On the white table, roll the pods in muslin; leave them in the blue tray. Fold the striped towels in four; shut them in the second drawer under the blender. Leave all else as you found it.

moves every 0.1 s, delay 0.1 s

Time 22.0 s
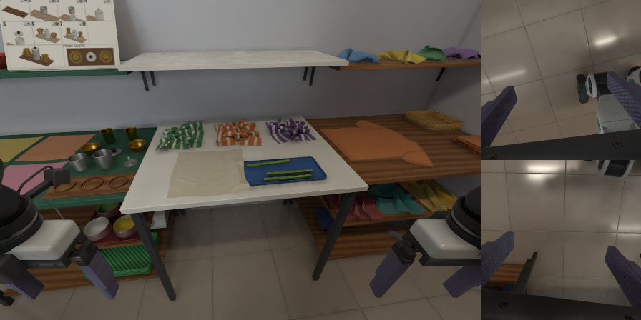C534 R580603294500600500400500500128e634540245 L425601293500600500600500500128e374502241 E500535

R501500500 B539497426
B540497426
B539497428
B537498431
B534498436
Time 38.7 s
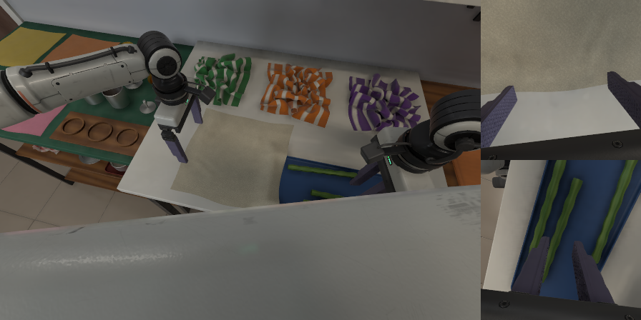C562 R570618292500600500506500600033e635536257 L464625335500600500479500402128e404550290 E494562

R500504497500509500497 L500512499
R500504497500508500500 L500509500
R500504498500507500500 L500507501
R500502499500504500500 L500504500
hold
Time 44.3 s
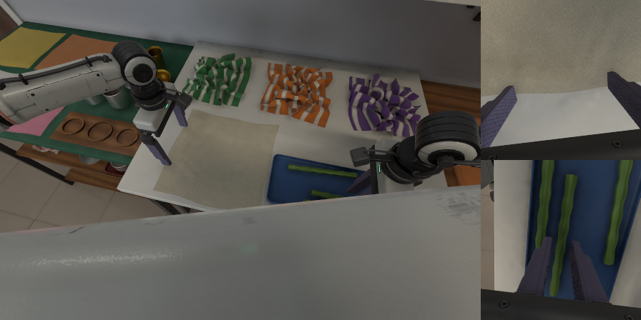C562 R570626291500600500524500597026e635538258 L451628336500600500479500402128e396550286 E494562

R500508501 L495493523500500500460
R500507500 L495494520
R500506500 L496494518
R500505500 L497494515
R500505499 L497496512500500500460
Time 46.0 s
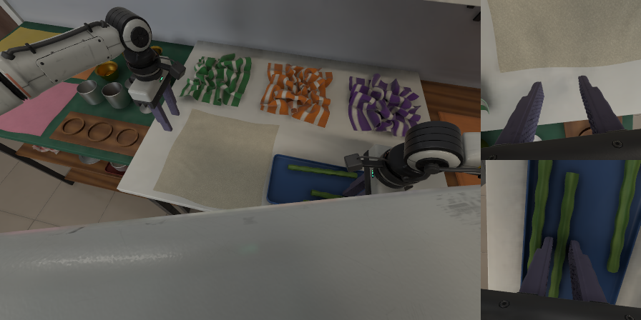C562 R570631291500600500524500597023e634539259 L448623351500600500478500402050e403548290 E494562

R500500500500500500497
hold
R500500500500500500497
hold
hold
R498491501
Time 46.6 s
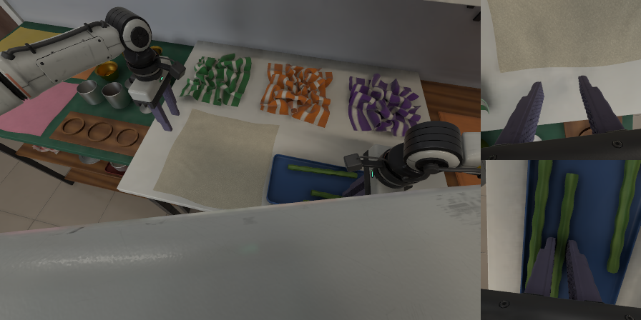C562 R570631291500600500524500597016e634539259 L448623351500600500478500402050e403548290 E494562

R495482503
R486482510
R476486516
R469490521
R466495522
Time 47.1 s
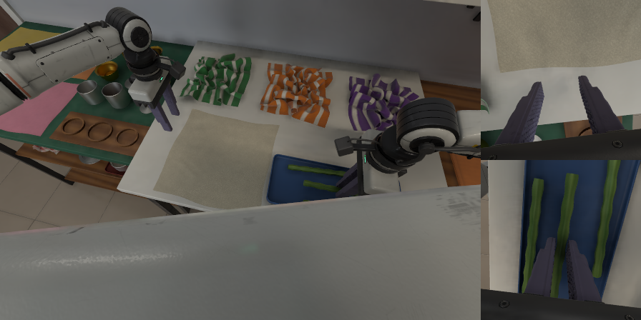C562 R562623296500600500524500597016e631541265 L448623351500600500478500402050e403548290 E494562

R465498523
R465499524e472509538
R465499524501500500500
R465500523
R465500523
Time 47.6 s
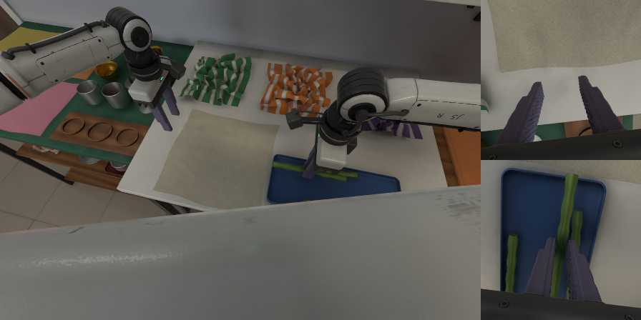C562 R543622309500600500524500597016e616548287 L448622350500600500478500402050e403548290 E494562

R465500524
R465500524
R465500524
R465500523
R465500523
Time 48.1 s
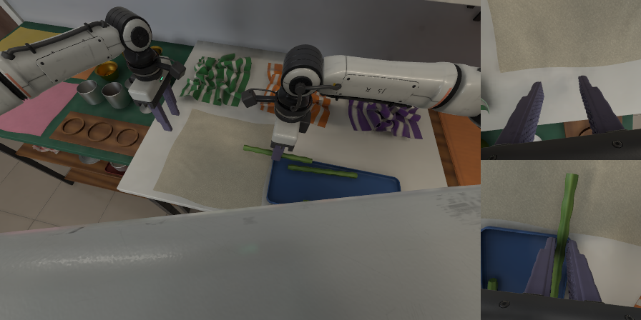C562 R523623322501600500524500597016e597551302 L448622351500600500478500402050e403548290 E494562

R465499524
R464499524
R465501523
R465502523
R466504523
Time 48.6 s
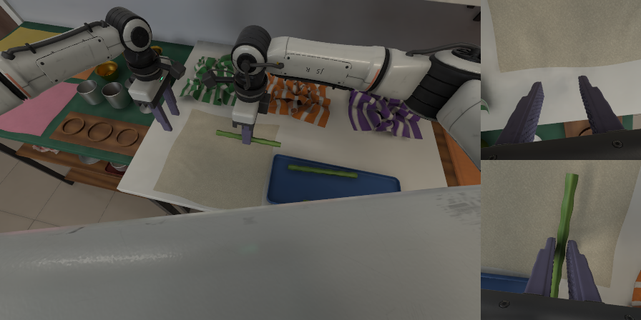C562 R503623336501600499524500597016e576552310 L448622351500600500478500402050e403548290 E494562

R469507522
R476512517
R484516511
R492517506
R497514503
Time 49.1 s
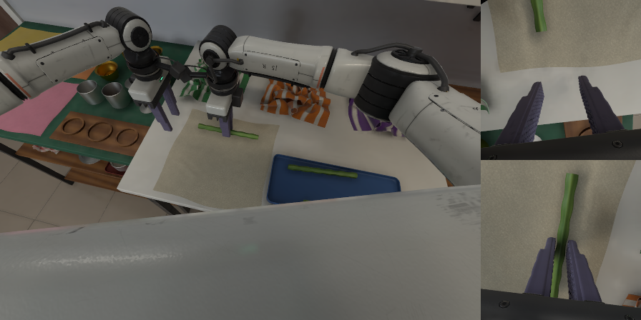C562 R490629345500600500524500597016e557553311 L448622351500600500478500402050e403548290 E494562

R499508501
R500503500
hold
hold
R500500500500500500508
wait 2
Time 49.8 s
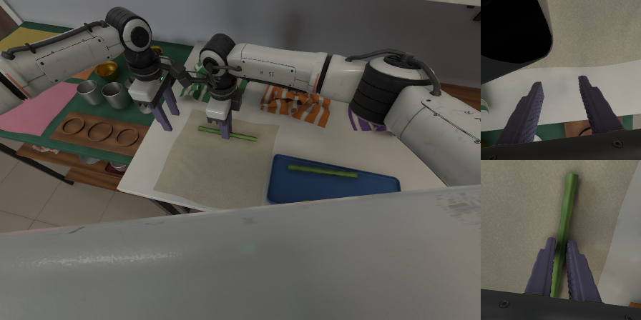C562 R489632345500600500524500597016e555555310 L448622351500600500478500402050e403548290 E494562

hold
hold
hold
hold
hold
R500498500
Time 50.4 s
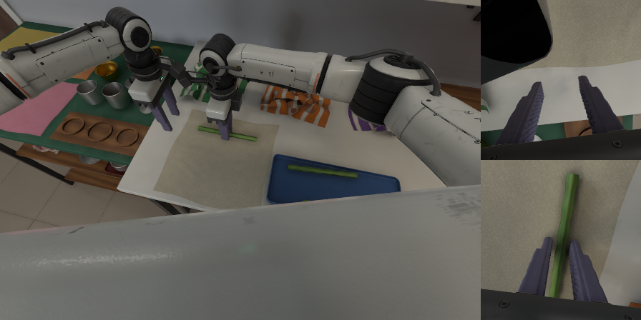C562 R489632345500600500524500597024e555555310 L448622351500600500478500402050e403548290 E494562

R501490500
R504482498
R514480493
R524482488500499500500
R532488484
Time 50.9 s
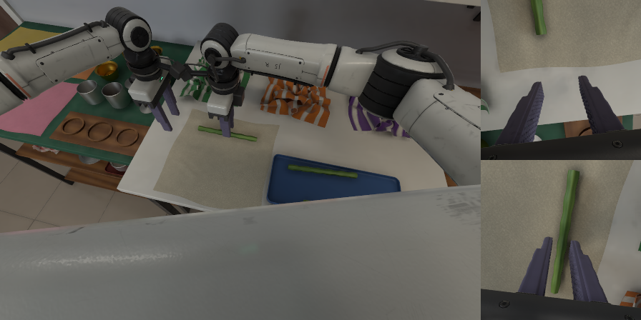C562 R492625344500600501524499597024e560552311 L448623351500600500478500402050e403548290 E494562

R537494482499499500500
R539498481499498499500
R539500480
R539501480499499500500
R539500480499498500500
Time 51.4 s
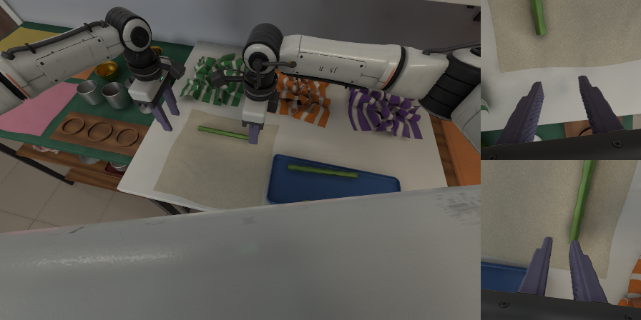C562 R512622334500600501521499598024e583551308 L448623351500600500478500402050e403548290 E494562

R539500480
R539501480499499499500
R539500481499498499500
R539500481
R539501481499499500500
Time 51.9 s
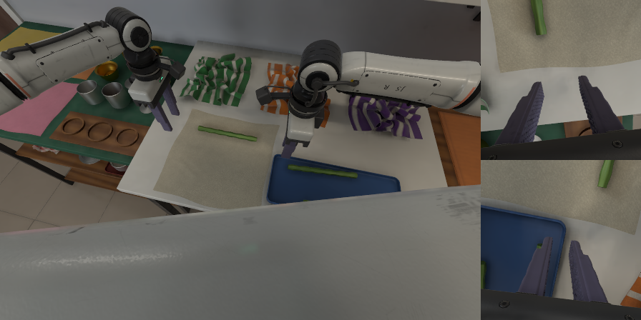C562 R534622323500600501518499598024e605549297 L448623351500600500478500402050e403548290 E494562

R538502481499498500500
R535505482
R530509485
R520513490
R509515496500499500500
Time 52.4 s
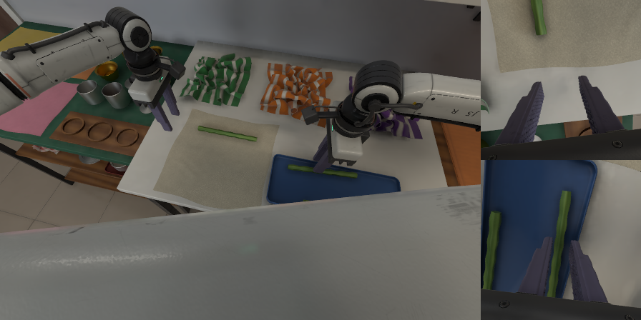C562 R554624313500600500515500599024e622546281 L448622351500600500478500402050e403548290 E494562

R503512499
R500508500
R500507500
R500506500
R500504500
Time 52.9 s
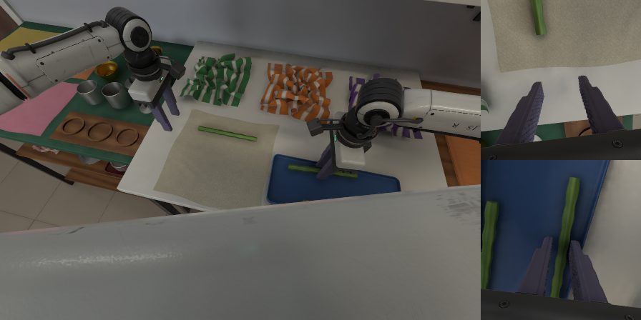C562 R556630311500600500515500599024e623548279 L448622351500600500478500402050e403548290 E494562

hold
hold
hold
R499499500500500500497
R499500501
hold
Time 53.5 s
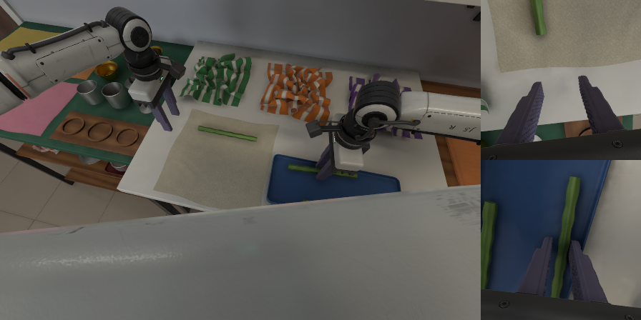C562 R556631311500600500515500599024e623548279 L448622351500600500478500402050e403548290 E494562

R500500500499500500497
hold
R500500500500500500497
hold
R500500500500500500497
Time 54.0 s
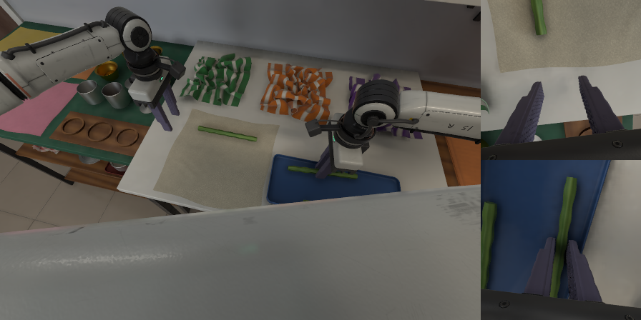C562 R556631311500600500515500599017e622548280 L448622351500600500478500402050e403548290 E494562

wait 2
R499491501
R495483502
R485481505500501500500e491494514
R475484509
R468490513500501499500
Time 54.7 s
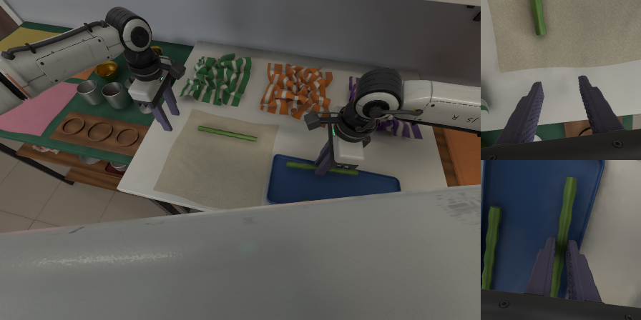C562 R553625313500600500515500599016e621546283 L448622351500600500478500402050e403548291 E494562

R463495514
R462498514500502500500
R462500514
R462500515501501501500
R462500515501501501500
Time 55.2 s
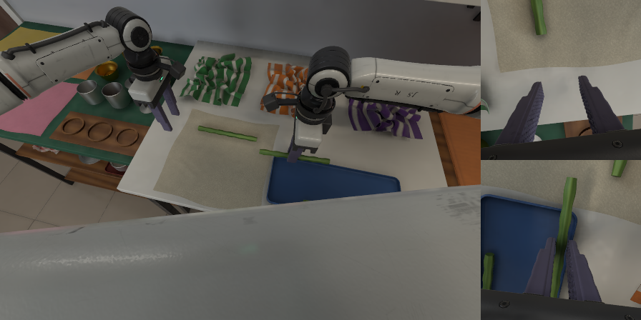C562 R533622320501600499518501598016e604550298 L448622351500600500478500402050e403548290 E494562

R462500514501502500500
R462500514
R462500515500501501500
R462500515500501501500
R462500514501501500500
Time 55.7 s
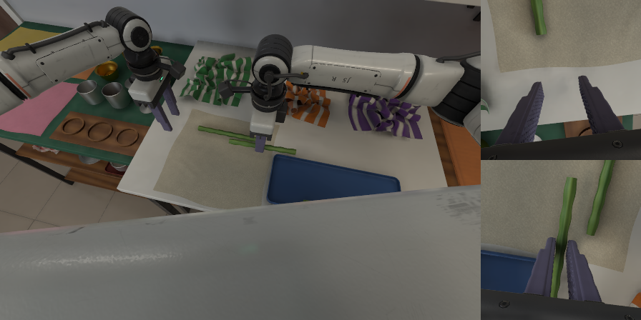C562 R512622328500600499520500598016e583552307 L448622351500600500478500402050e403548290 E494562

R462501514501502500500
R464504514
R466508513501501501500
R474512510
R484516506
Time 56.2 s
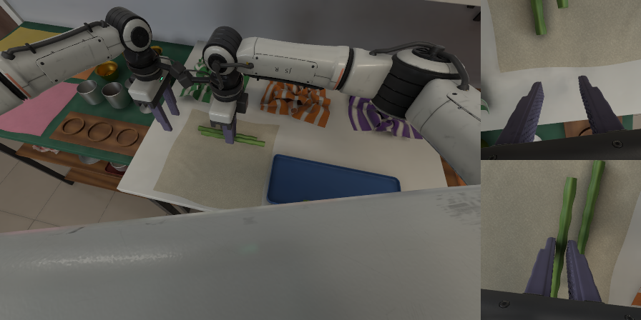C562 R491624336501600500523500597016e561553311 L448622351500600500478500402050e403548290 E494562

R493516504
R497514502
R500508500
hold
R500500500
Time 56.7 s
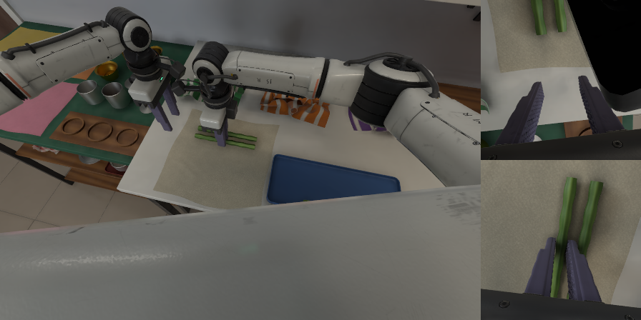C562 R487632338500600500523500597016e556556310 L448622351500600500478500402050e403548290 E494562

hold
R500500500500501500506
R500500499
R500500498
hold
